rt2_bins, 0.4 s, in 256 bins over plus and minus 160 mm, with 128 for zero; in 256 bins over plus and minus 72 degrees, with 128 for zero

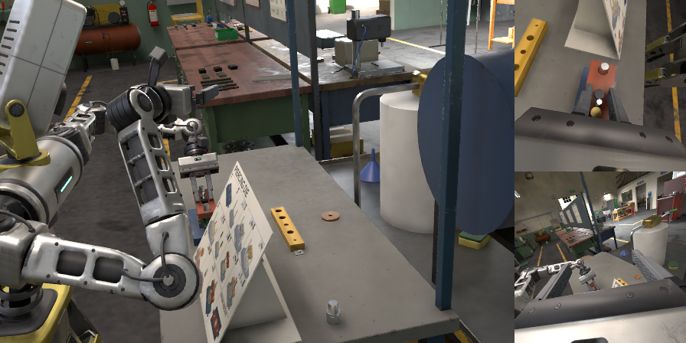R 362 86 476, 38 92 -7, 92 -38 -4, 110. L 340 392 104, 10 -66 -74, -99 -14 0, 27. Base. Camera 464 -978 703, 2 93 -37, 99 -6 -9

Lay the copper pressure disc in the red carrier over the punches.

0 128 128 128 128 128 128 0 130 128 140 128 128 129 192 128 128 128
